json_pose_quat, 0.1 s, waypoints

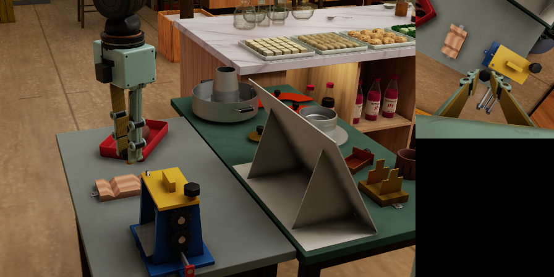R 613 -480 233, 1 0 -100, -36 93 0, 34. Base. Camera 811 558 756, -31 -85 -43, -94 34 1
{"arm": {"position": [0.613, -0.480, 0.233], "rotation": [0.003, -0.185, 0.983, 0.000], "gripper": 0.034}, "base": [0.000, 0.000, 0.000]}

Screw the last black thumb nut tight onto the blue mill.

{"arm": {"position": [0.590, -0.471, 0.244], "rotation": [-0.002, -0.298, 0.954, 0.003], "gripper": 0.021}}
